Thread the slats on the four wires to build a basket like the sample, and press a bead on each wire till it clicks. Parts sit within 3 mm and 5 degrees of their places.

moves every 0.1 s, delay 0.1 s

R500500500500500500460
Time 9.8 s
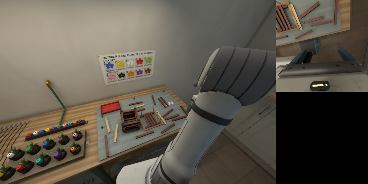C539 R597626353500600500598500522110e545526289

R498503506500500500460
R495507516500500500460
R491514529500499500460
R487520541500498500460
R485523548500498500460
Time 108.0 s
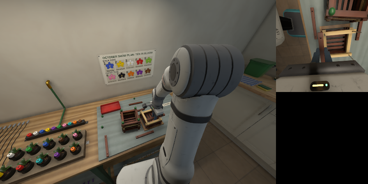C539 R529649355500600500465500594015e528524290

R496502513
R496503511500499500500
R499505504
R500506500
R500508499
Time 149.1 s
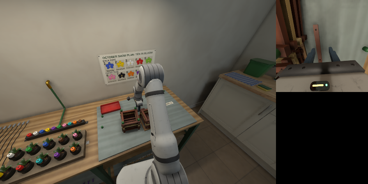C539 R498678402500600500465500594047e512553339

R500511500
R500505500
hold
hold
R500500500500500500460
R500500500500500500460
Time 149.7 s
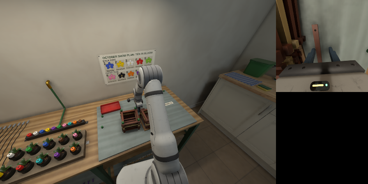C539 R498681402500600500465500594047e512554340

R500500500500500500460
R500499500500500500460
hold
hold
hold
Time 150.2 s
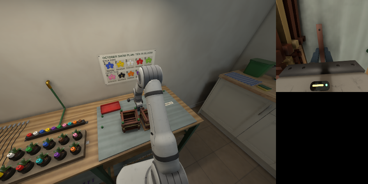C539 R498681402500600500465500594016e512554340

hold
R500494499
R500483499
R501467499
R503453499
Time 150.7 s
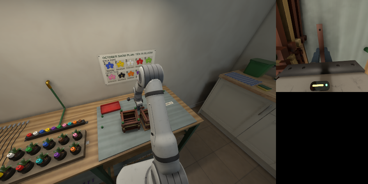C539 R498674402500600500465500594015e513551337

R506446497
R510444495
R517446492
R525450489
R533460485
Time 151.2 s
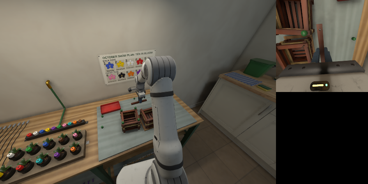C539 R506646399500600500465500594015e519538321

R540472481
R537489483
R526509488
R514523494
R505527497
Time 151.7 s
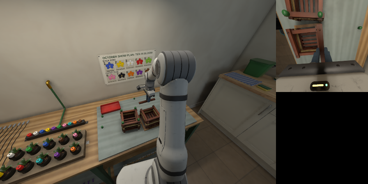C539 R521644391500600500465500594015e525533314

R501520499
R500510500
hold
hold
hold
R502501494500499500500
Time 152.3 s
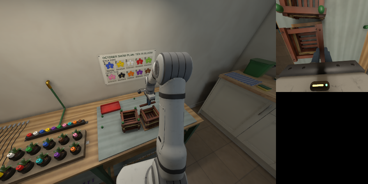C539 R521649391500600500465500594015e525535317

R504502489
R503502491
R501503496
R500507500
R500510500
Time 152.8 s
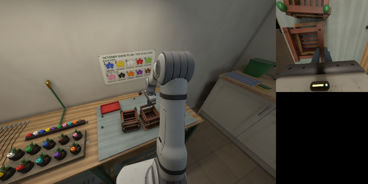C539 R522650388500600500464500593015e525534316

R500514500
R500517500
R500513500
hold
hold
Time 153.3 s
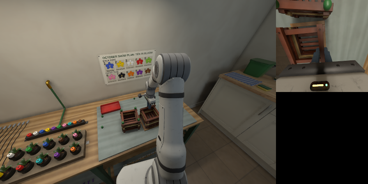C539 R522657388500600500464500593015e525536319

hold
hold
hold
R500500500500500500516
R500500500
hold
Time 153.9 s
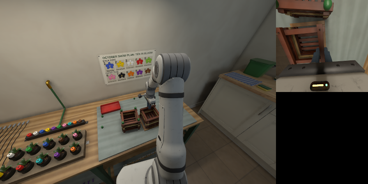C539 R522657388500600500464500593019e525536320

hold
hold
hold
R500494500
R499484501
R494479509
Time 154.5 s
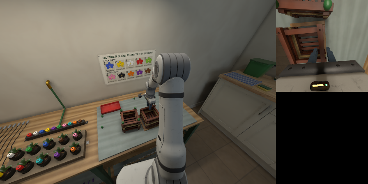C539 R522655388500600500464500593031e525535318

R487481521
R480491533
R474501541
R472509545
R471513547
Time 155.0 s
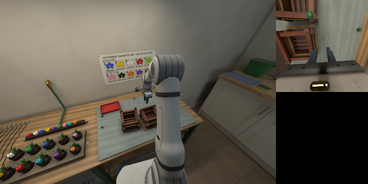C539 R513650403501600500464501593031e520542328

R472515546
R471515545501501501500
R472517545
R472519545
R474522543
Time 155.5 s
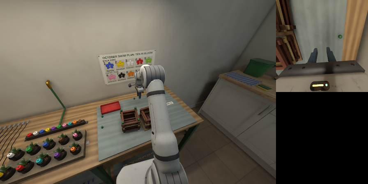C539 R498658428500600500465500594031e513562347

R475526540
R481527531
R488525519
R495517509
hold
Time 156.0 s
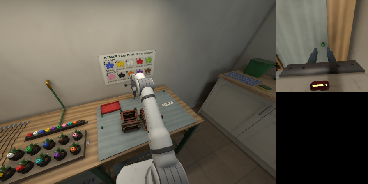C539 R488671443500600500465500594031e507583358

hold
hold
R500500500
R500504500
R500510499
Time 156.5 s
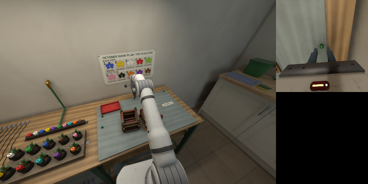C539 R488672444500600500465500594031e507583358

R500515498
R499518499
R499516499
R500512500
R501507500
